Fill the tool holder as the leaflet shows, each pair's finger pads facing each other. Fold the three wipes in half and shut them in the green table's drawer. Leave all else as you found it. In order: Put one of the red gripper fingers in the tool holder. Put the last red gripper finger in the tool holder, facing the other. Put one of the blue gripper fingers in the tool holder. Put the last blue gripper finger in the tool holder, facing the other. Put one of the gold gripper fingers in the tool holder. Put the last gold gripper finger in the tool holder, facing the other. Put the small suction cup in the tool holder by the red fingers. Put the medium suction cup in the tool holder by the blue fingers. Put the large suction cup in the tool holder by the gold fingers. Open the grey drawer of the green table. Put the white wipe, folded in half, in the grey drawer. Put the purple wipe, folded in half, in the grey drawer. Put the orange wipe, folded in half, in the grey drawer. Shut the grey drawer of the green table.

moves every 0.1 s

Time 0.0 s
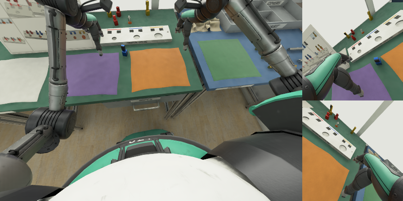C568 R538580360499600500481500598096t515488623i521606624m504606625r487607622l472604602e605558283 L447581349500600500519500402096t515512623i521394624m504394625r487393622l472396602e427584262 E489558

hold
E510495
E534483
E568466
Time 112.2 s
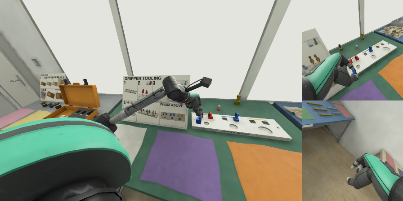C532 R631577135500600500599500488016t515525624i515569626m506543574r490541566l478539560e526513114 L549582339538590479453500412004t516467624i516442625m507455563r489457556l478458551e441576326 E549526

L539503504500492500500
L537504510500492500500
L535505515500491500500
L535505517500490501500
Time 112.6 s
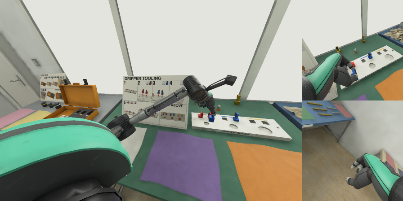C532 R631577135500600500599500488016t515525624i515569626m506543574r490541566l478539560e526513114 L563584342540590483462499408004t516467624i516442625m507455563r489457556l478458551e460580326 E549526

L535505518500490501500
L535506518500491500500
L534508517500492500500
L533512516500494500500
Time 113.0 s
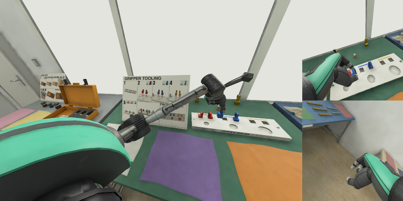C532 R631577135500600500599500488016t515525624i515569626m506543574r490541566l478539560e526513114 L580587351540591488476498403004t516467624i516442625m507455563r489457556l478458551e477579325 E549526

L531517516
L526517514501499499500
L520514510
L512509506
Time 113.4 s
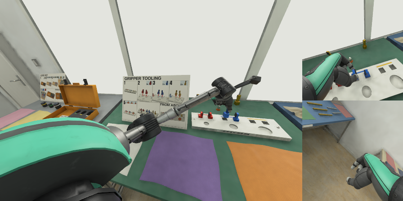C532 R631577135500600500599500488016t515525624i515569626m506543574r490541566l478539560e526513114 L592593356541591489478498402004t516467624i516442625m507455563r489457556l478458551e487578322 E549526

hold
L500500501
hold
hold
hold
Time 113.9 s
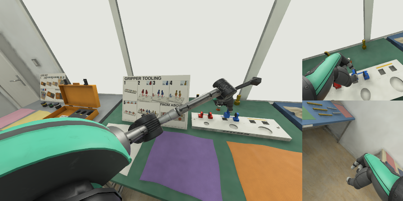C532 R631577135500600500599500488016t515525624i515569626m506543574r490541566l478539560e526513114 L593594357541591490478499402004t516467624i516442625m507455563r489457556l478458551e488578321 E549526

L499501499501501500500e496499503
L497502498502502499500
L496503497503503499500
L495504496504504499500
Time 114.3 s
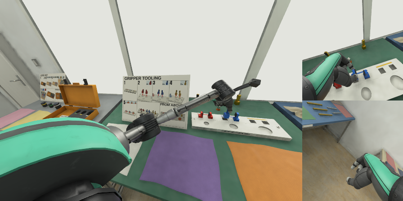C532 R631577135500600500599500488016t515525624i515569626m506543574r490541566l478539560e526513114 L592595356542591491476502403004t516467624i516442625m507455563r489457556l478458551e485578322 E549526

L496505496503503499500
L499504498
hold
hold
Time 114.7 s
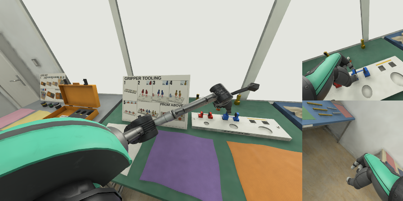C532 R631577135500600500599500488016t515525624i515569626m506543574r490541566l478539560e526513114 L591597355542590493473504404004t516467624i516442625m507455563r489457556l478458551e483580322 E549526

hold
L499500500
L499501500
L499503500
L500504500
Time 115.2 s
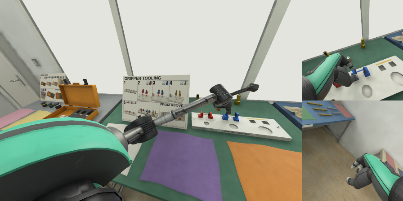C532 R631577135500600500599500488016t515525624i515569626m506543574r490541566l478539560e526513114 L591597355542590492473504404004t516467624i516442625m507455563r489457556l478458551e483580322 E549526

L500504500
L500504500
L500504500
L500503500
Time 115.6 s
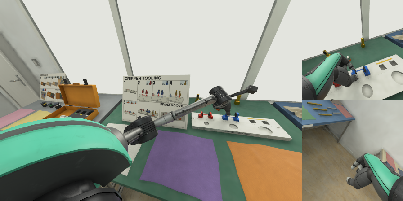C532 R631577135500600500599500488016t515525624i515569626m506543574r490541566l478539560e526513114 L591600356542590492473504404004t516467624i516442625m507455563r489457556l478458551e482581322 E549526

L500503500
L499502500
hold
hold
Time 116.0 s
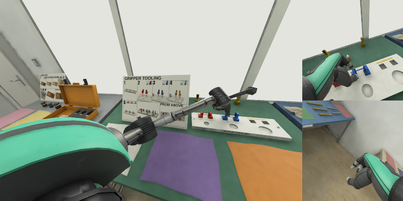C532 R631577135500600500599500488016t515525624i515569626m506543574r490541566l478539560e526513114 L591600356542590492473504404004t516467624i516442625m507455563r489457556l478458551e482581322 E549526

L500500500
hold
Lt502489497i502512496
Lt501496499i501504499
Lt500501500i500499500
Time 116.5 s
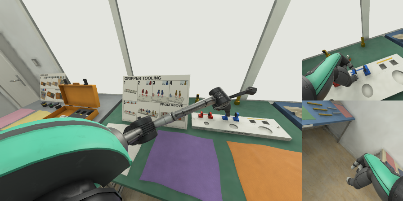C532 R631577135500600500599500488016t515525624i515569626m506543574r490541566l478539560e526513114 L591601356542590492473504404005t516468624i516441625m507455563r489457556l478458551e482581321 E549526

Li500499500
Lt500502500i500498500
Lt500502500
Lt499506500i499493500m500500502r500501501l500501501
Lt499506500i499492500m500499504r500501502l500500503
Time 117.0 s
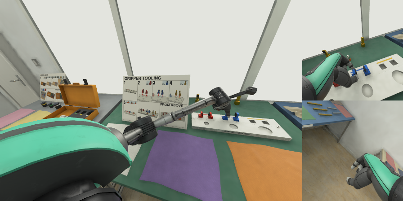C532 R631577135500600500599500488016t515525624i515569626m506543574r490541566l478539560e526513114 L591601356542590492473504404009t516470624i516438626m507455563r489457556l478458551e482581322 E549526

Lm500501506r500502506l500501504
Lm500501504r500501504l501502506
Lm500503505r501503504l501502503
Lm500501505r500501505l501500502
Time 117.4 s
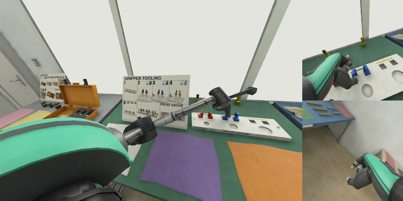C532 R631577135500600500599500488016t515525624i515569626m506543574r490541566l478539560e526513114 L591601356542590492473504404017t515475624i515431626m507456569r490459561l478460557e482581322 E549526

Ll500500502
Ll500500502
Lm499499501
L500498500t500503501i500497500r500500501
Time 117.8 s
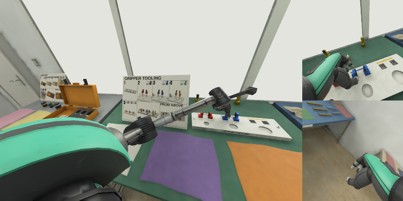C532 R631577135500600500599500488016t515525624i515569626m506543574r490541566l478539560e526513114 L591601356542590492473504404017t515476624i515430626m506457573r490460565l478460559e482581322 E549526

L500491500m500500501l501501501
L499481499500501501500
L498472496500502502500t500501500
L495467491501503504500
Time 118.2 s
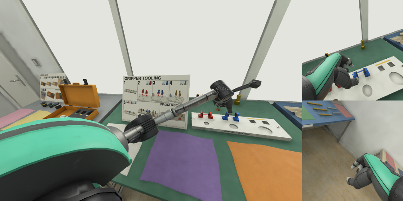C532 R631577135500600500599500488016t515525624i515569626m506543574r490541566l478539560e526513114 L591593355541591492472504404022t515479625i515428626m507457574r490460566l479461560e483579323 E549526

L491468484501506508500
L488472479501508511500
L485476475501510511500e502485507
L482480474502510511500e497488507
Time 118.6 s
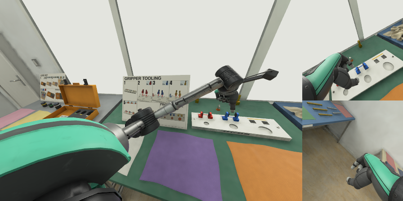C532 R631577135500600500599500488016t515525624i515569626m506543574r490541566l478539560e526513114 L585582346528596490461502408022t515479625i515428626m507457574r490460566l479461560e485573325 E549526

L476486473503511510500e491494507
L471492472504512509500e485499506
L469495472505512508500e482500506
L468495472505512508500
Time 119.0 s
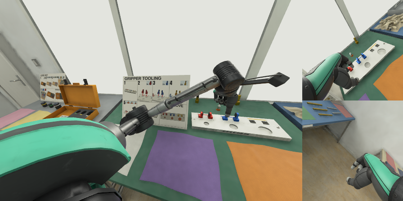C532 R631577135500600500599500488016t515525624i515569626m506543574r490541566l478539560e526513114 L572577333513599495445502417022t515479625i515428626m507457574r490460566l479461560e479572328 E549526

L468496471504512509500
L470495473504512509500
L475496478503510507500
L482497484502507505500e491493505
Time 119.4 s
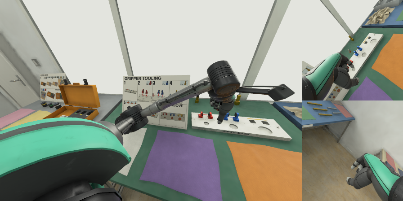C532 R631577135500600500599500488016t515525624i515569626m506543574r490541566l478539560e526513115 L559575323502600500433501426022t515479625i515428626m507457574r490460566l479461560e473572330 E549526

L490499491501504503500e494492505
L497499497
hold
hold
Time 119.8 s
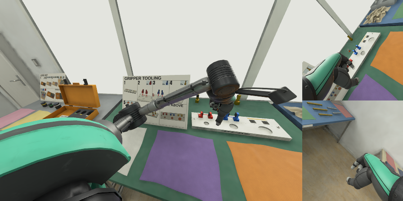C532 R631577135500600500599500488016t515525624i515569626m506543574r490541566l478539560e526513114 L558575321500600500431500428022t515479625i515428626m507457574r490460566l479461560e472569331 E549526

hold
B500500504
B500499510
B500498517
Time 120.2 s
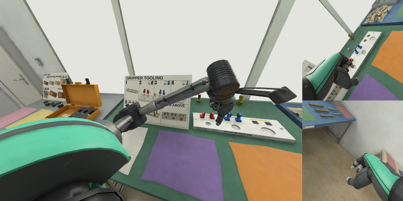C532 R631577135500600500599500488016t515525624i515569626m506543574r490541566l478539560e526513114 L558575321500600500431500428022t515479625i515428626m507457574r490460566l479461560e473569331 E549526

L500500500 B499497525
B499496532
B499495539
B499494545
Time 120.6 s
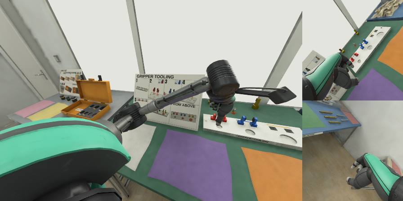C532 R631577135500600500599500488016t515525624i515569626m506543574r490541566l478539560e524513114 L558575321500600500431500428022t515479625i515428626m507457574r490460566l479461560e474569332 E549526

B499494551
B499493557
B499492563
B499492568
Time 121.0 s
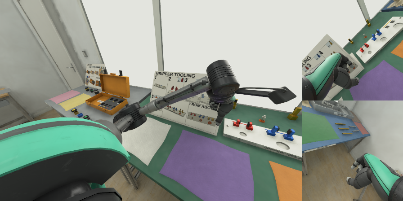C532 R631577135500600500599500488016t515525624i515569626m506543574r490541566l478539560e524513114 L558575321500600500431500428022t515479625i515428626m507457574r490460566l479461560e475569332 E549526

B499491572
B499491576
B499490579
B498490581
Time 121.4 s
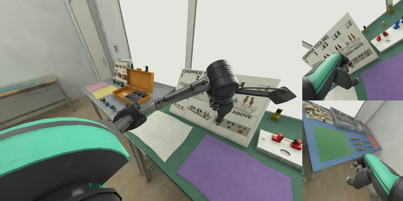C532 R631577135500600500599500488016t515525624i515569626m506543574r490541566l478539560e523513114 L558575321500600500431500428022t515479625i515428626m507457574r490460566l479461560e475569332 E549526

B498490583
B499490584
B499489585
B499490585
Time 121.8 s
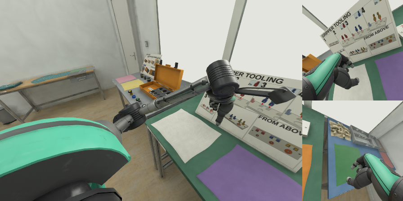C532 R631577135500600500599500488016t515525624i515569626m506543574r490541566l478539560e523513114 L558575321500600500431500428022t515479625i515428626m507457574r490460566l479461560e475569332 E549526

B499490584
B498490583
B498490581
B499490578
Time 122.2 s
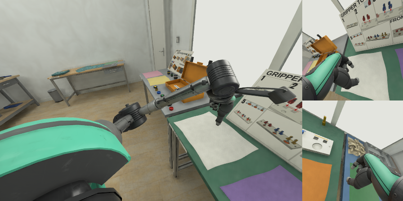C532 R631577135500600500599500488016t515525624i515569626m506543574r490541566l478539560e523513114 L558575321500600500431500428022t515479625i515428626m507457574r490460566l479461560e475569332 E549526

B499491575
B499492571
B499492566
B499492561
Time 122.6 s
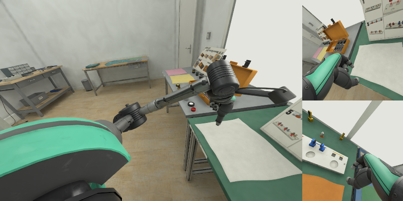C532 R631577135500600500599500488016t515525624i515569626m506543574r490541566l478539560e526513114 L558575321500600500431500428022t515479625i515428626m507457574r490460566l479461560e472569331 E549526

B499493556
B499494550
B499495544
B499495538
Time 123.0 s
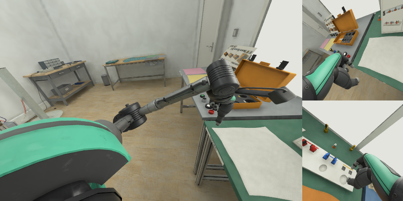C532 R631577135500600500599500488016t515525624i515569626m506543574r490541566l478539560e525513114 L558575321500600500431500428022t515479625i515428626m507457574r490460566l479461560e473569331 E549526

B499496531
B499497523
B500498515
B500499508
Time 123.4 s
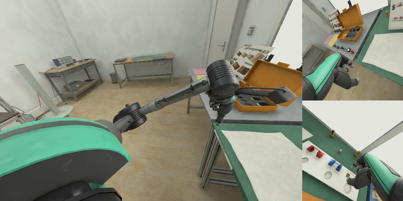C532 R631577135500600500599500488016t515525624i515569626m506543574r490541566l478539560e526513115 L558575321500600500431500428022t515479625i515428626m507457574r490460566l479461560e472569331 E549526

hold
hold
hold
hold
E499500
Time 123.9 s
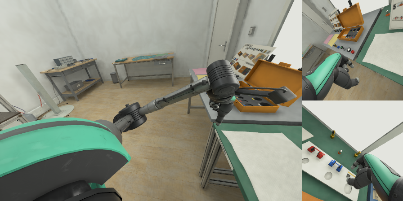C532 R631577135500600500599500488016t515525624i515569626m506543574r490541566l478539560e526513115 L558575321500600500431500428022t515479625i515428626m507457574r490460566l479461560e472569331 E549526

E487500
E463501
E432502
E401503
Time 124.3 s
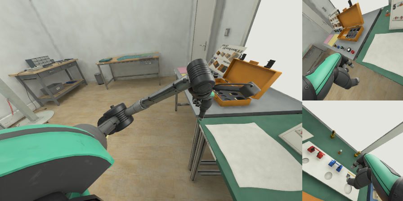C533 R642577152500600500600500500016t515525624i515569626m506543574r490541566l478539560e540513119 L545575328500600500441500420022t515479625i515428626m507457574r490460566l479461560e459569327 E541526

E374504
E354504
E341505
E338505
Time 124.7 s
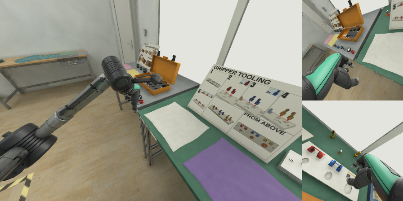C537 R657575256500600500578500562016t515525624i515569626m506543574r490541566l478539560e598511167 L473573334500600500503500400022t515479625i515428626m507457574r490460566l479461560e406568280 E503527

E344505
E358505
E380504
E408503
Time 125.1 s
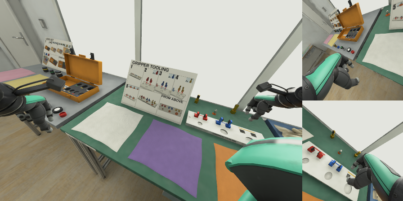C536 R614576339500600500530500595016t515525624i515569626m506543574r490541566l478539560e614511232 L417573301500600500559500419022t515479625i515428626m507457574r490460566l479461560e392568218 E468528

E442502
hold
hold
hold
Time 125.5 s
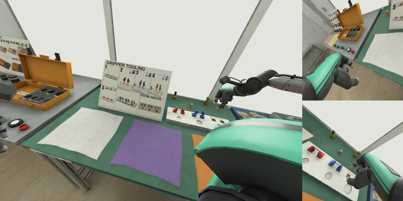C536 R596576354500600500516500599016t515525624i515569626m506543574r490541566l478539560e612512249 L407573288500600500570500428022t515479625i515428626m507457574r490460566l479461560e394568202 E460529

hold
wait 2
R497501508t500499500
R493502517i500501500
R488504527
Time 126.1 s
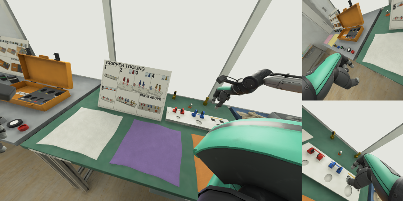C536 R595576357499600500516500599017t515524624i515569626m506543574r490541566l478539560e613512253 L407573288500600500570500428022t515479625i515428626m507457574r490460566l479461560e394568203 E460529

R486504535t500499500
R484505538
R484504538
R484504538
